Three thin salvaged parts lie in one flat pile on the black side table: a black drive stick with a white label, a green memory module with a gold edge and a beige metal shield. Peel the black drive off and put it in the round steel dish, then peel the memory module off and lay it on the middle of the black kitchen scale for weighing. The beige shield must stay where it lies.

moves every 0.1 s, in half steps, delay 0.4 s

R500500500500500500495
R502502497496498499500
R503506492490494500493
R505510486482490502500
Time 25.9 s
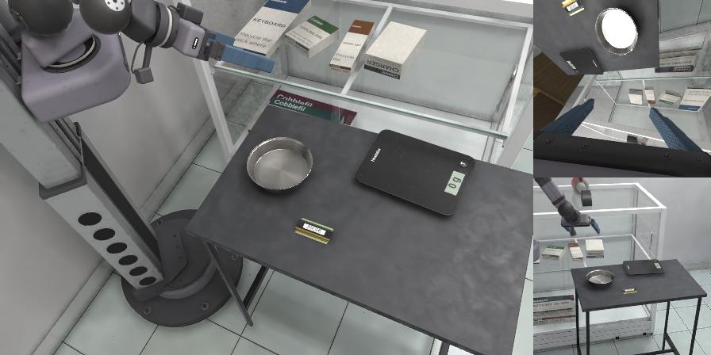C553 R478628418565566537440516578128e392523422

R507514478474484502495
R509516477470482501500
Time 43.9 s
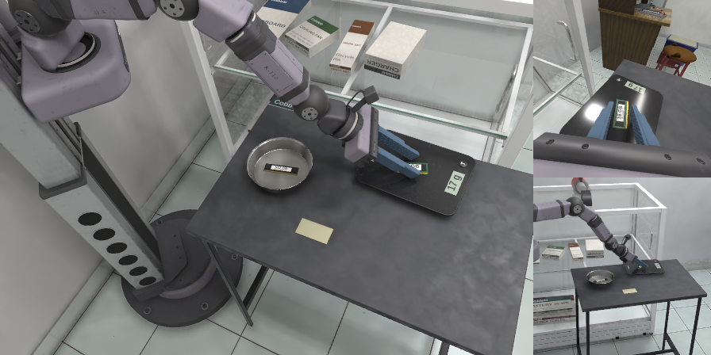C553 R560689390577562487483500401040e456588412

R475450505
R486476503
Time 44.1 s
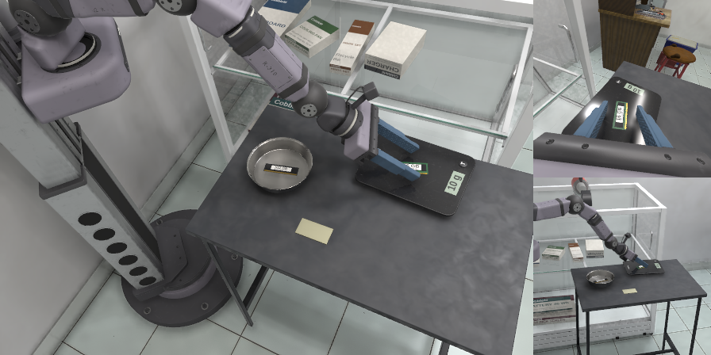C553 R559685390577562487483500401067e455584412

hold
hold
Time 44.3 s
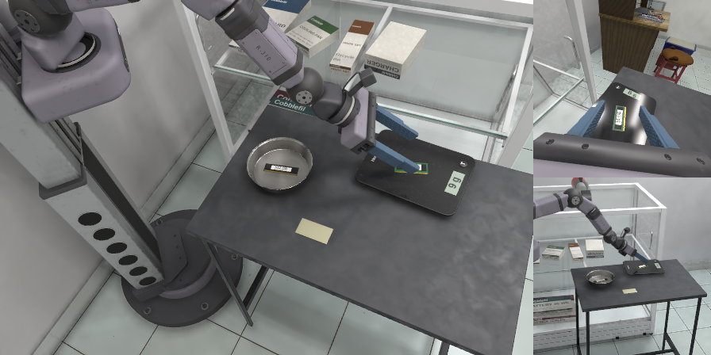C553 R557676391577562487483500401080e453575412

hold
R500500500
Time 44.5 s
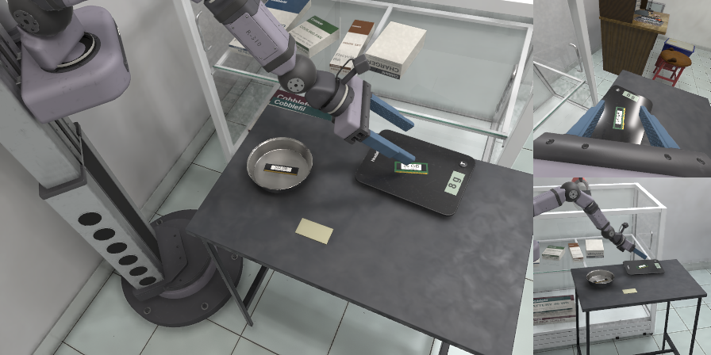C553 R554670391577562487483500401080e451569413

hold
hold
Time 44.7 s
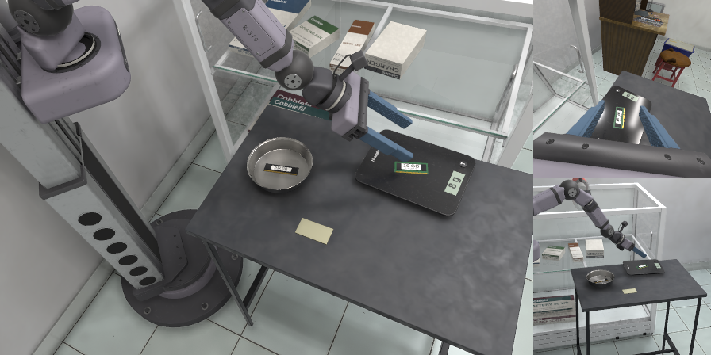C553 R553669391577562487483500401080e450568413

hold
hold
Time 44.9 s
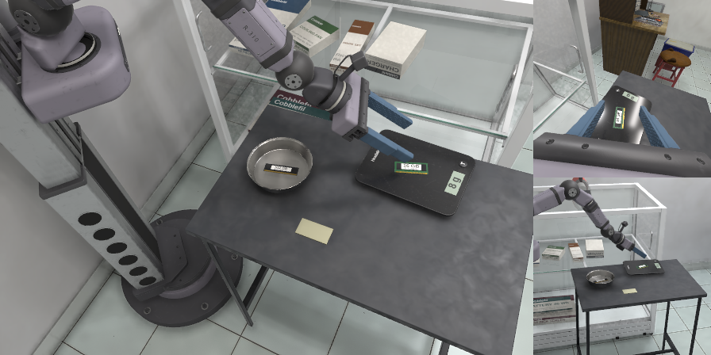C553 R554670391577562487483500401080e450568413

hold
hold
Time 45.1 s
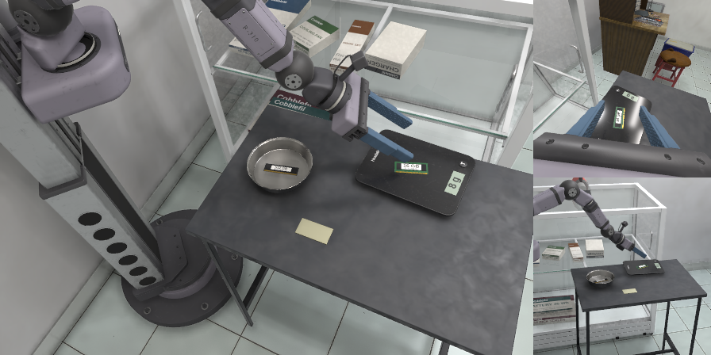C553 R554669391577562487483500401080e450568413

hold
hold
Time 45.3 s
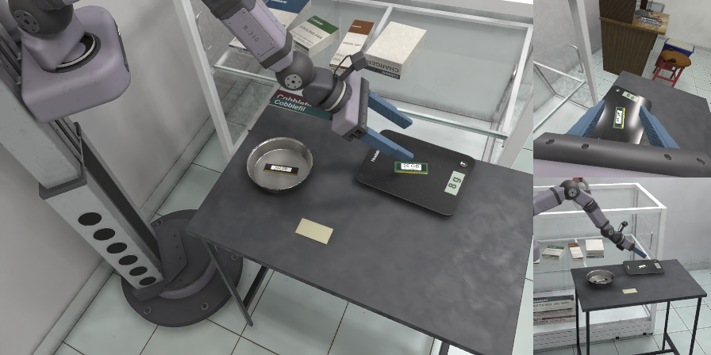C553 R554669391577562487483500401080e450568413

done
